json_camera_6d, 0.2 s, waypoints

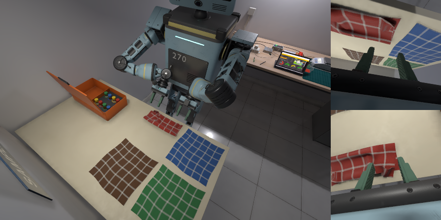R -71 -45 1020, -39 90 20, -84 -43 32, 51. L 104 41 957, -40 90 19, 84 44 -32, 50. Base. Camera 831, 6 -67 -74
{"right": {"position": [-0.071, -0.045, 1.020], "rotation": [-0.372, 0.044, -0.927, -0.843, -0.434, 0.318], "gripper": 0.051}, "left": {"position": [0.104, 0.041, 0.957], "rotation": [0.376, -0.033, 0.926, 0.836, 0.442, -0.324], "gripper": 0.050}, "base": [0.000, 0.000, 0.000]}

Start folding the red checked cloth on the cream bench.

{"right": {"position": [-0.072, -0.045, 1.017], "rotation": [-0.363, 0.061, -0.930, -0.852, -0.426, 0.305], "gripper": 0.052}, "left": {"position": [0.103, 0.041, 0.955], "rotation": [0.359, -0.059, 0.932, 0.850, 0.434, -0.300], "gripper": 0.050}, "base": [0.000, 0.000, 0.000]}
